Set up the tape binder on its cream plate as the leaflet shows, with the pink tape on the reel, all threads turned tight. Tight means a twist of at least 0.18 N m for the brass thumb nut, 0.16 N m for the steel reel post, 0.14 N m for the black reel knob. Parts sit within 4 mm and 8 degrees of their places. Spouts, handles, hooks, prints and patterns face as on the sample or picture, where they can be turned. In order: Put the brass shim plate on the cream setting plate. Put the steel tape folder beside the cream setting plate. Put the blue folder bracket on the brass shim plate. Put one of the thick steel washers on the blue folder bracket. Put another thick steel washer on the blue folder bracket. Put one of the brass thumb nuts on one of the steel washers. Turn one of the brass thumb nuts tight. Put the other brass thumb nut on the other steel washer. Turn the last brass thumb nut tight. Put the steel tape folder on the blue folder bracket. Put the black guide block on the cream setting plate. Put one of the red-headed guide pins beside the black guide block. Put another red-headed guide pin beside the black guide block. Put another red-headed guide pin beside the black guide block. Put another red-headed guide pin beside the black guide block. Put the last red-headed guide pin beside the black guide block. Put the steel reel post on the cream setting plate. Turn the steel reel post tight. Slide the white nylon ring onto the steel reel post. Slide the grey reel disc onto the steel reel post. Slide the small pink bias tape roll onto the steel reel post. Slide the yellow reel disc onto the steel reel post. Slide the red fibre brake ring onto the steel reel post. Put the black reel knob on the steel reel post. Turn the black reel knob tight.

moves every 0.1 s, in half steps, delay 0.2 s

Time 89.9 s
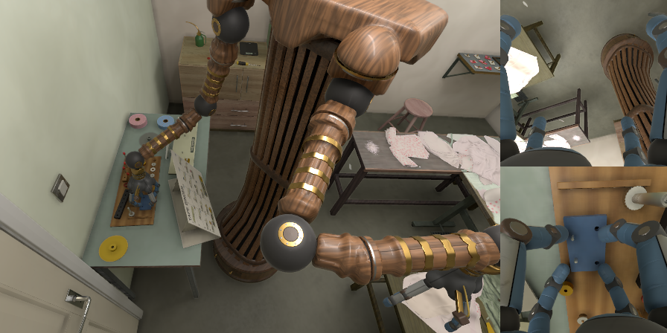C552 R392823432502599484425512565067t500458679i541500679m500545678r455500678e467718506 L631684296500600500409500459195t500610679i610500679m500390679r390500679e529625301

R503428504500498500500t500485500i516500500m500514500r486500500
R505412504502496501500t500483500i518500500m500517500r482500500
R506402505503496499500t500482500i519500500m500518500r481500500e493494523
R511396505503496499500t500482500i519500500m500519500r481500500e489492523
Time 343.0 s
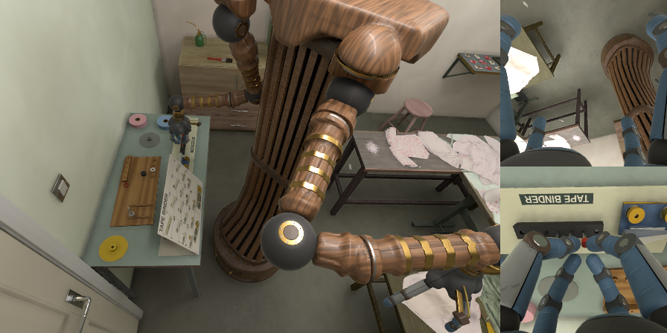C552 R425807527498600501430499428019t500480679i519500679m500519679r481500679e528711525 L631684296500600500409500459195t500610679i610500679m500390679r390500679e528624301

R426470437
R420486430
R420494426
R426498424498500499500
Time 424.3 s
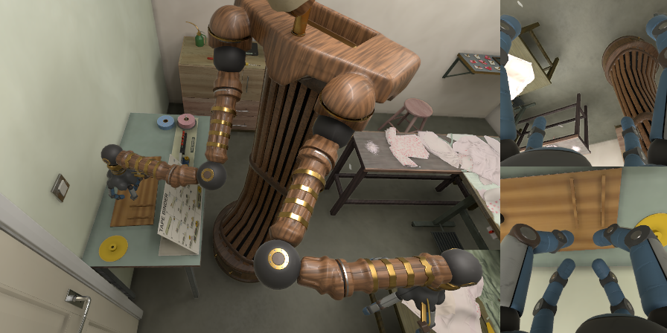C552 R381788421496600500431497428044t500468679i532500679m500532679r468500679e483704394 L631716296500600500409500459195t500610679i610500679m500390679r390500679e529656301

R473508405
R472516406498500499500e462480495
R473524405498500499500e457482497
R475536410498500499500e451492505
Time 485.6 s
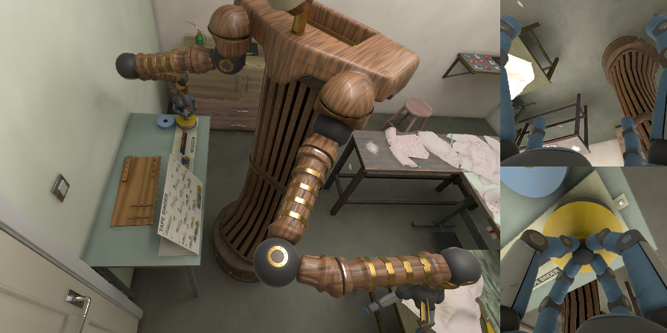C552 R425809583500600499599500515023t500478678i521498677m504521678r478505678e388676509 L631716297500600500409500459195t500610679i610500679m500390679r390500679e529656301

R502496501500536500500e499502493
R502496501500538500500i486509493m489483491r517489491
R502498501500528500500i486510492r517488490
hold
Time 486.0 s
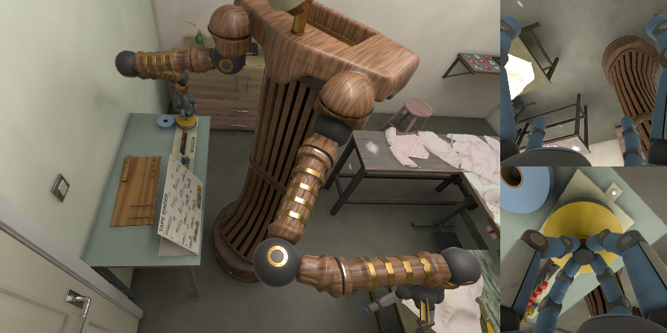C552 R425809583500600500600500491022t500479678i520498677m504521678r479503678e388674511 L631716297500600500409500459195t500610679i610500679m500390679r390500679e528656301

Ri487512492m487483490r517487489
hold
Rt500510494i488507493m492484491r515492491
R502496501t500505498i495504498m496493497r507496497
Rt500499500i500500501m500501500r500500501
R504494502i501500500r499499500
R504494502t500498500i501500500m499502500r498499500
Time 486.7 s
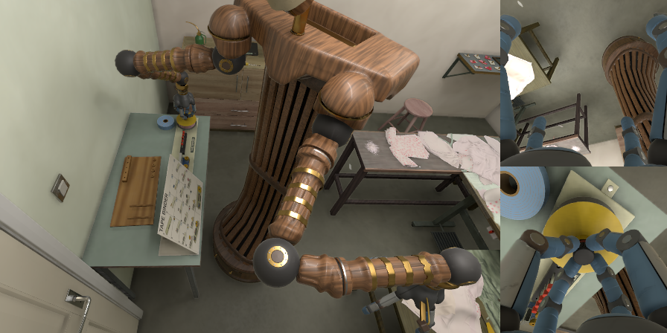C552 R425809583500600500598500481022t500479678i521497677m505521678r479504678e388674511 L631716296500600500409500459195t500610679i610500679m500390679r390500679e529656301

R502494501t500498499i502501499m499502499r498499499
R502494501t500497499i504501499m499503499r497499499
R503482499t500495500i506502500m497506500r495497500
R503464499t500498501i503502501m497503501r496496500
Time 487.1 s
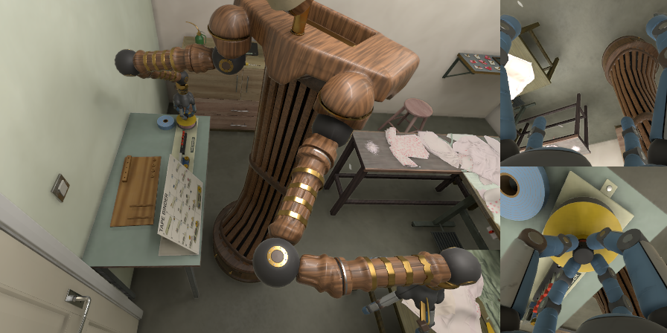C552 R425808583500600500598500479028t500476678i523497678m505524678r476504679e388673511 L631716297500600500409500459195t500610679i610500679m500390679r390500679e529656301

R506442501t500493501i507502501m497507501r493497501
R513422502t500489501i512501501m498511501r489499501
R529416501t500489500m499511500r489500500
R546420502t500493500i509501500e492454503
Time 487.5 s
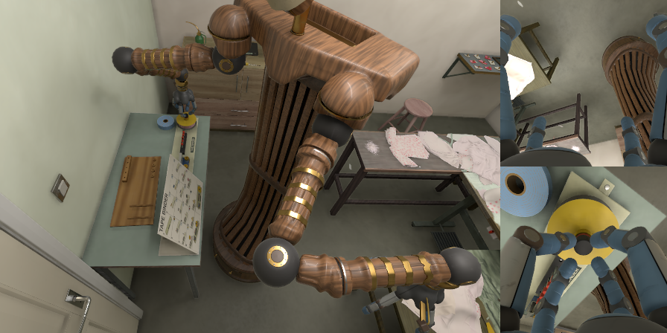C552 R425800583500600500598500479037t500472679i528499678m502528678r471500678e386669509 L631716297500600500409500459195t500610679i610500679m500390679r390500679e528656301

R564434502i504501500e497462516
R579450503t500499500e501478525
R582464504
R575476505
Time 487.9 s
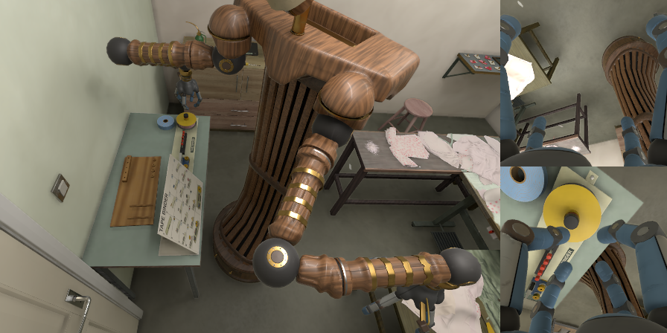C552 R434783583500600500598500479058t500461679i539500678m501539678r461500678e385659510 L631716296500600500409500459195t500610679i610500679m500390679r390500679e528656301

R558490504
R541502502
R524504501
R509502500
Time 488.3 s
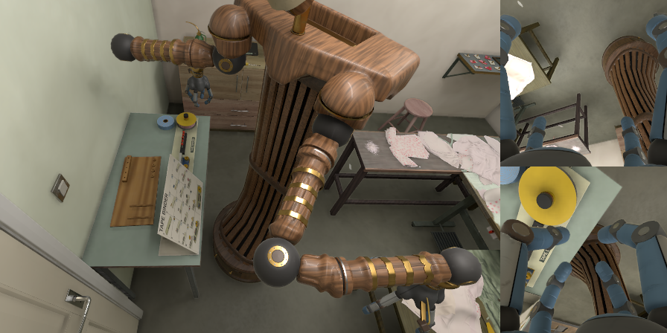C552 R449778584500600500598500479059t500461679i539500678m501539678r460500678e387660517 L631716297500600500409500459195t500610679i610500679m500390679r390500679e528656301

hold
hold
hold
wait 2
R504498500
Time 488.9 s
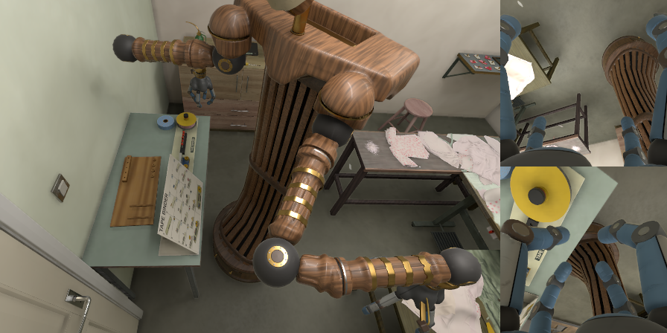C552 R452778584500600500598500479059t500461679i539500678m501539678r460500678e387661519 L631716296500600500409500459195t500610679i610500679m500390679r390500679e528656301

hold
hold
R502500501
hold
hold
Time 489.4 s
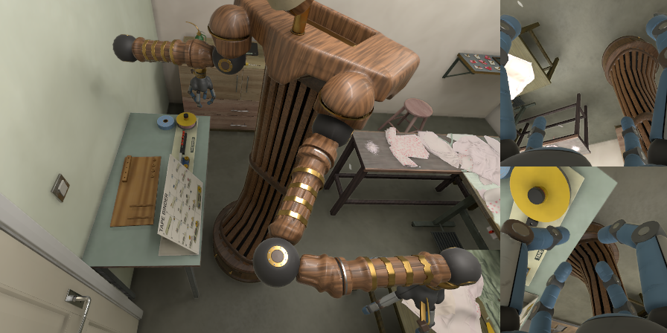C552 R452778584500600500598500479059t500461679i539500678m501539678r460500678e387661519 L631716296500600500409500459195t500610679i610500679m500390679r390500679e528656301

hold
hold
hold
hold
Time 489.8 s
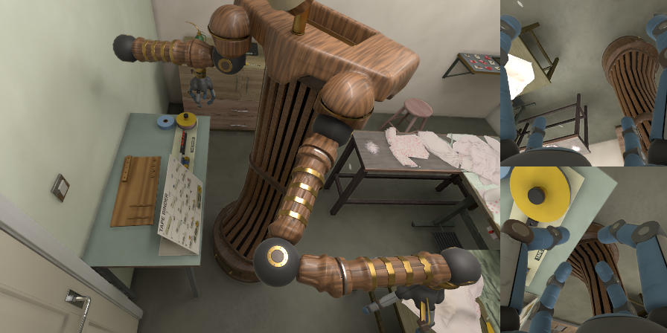C552 R452778584500600500598500479059t500461679i539500678m501539678r460500678e387661519 L631716296500600500409500459195t500610679i610500679m500390679r390500679e528656301

hold
hold
hold
hold
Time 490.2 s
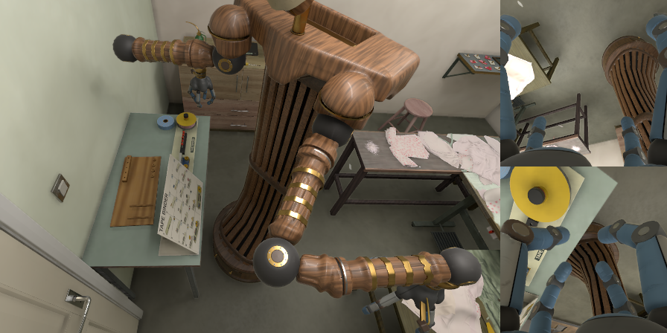C552 R452778584500600500598500479059t500461679i539500678m501539678r460500678e387661519 L631716296500600500409500459195t500610679i610500679m500390679r390500679e528656301

done
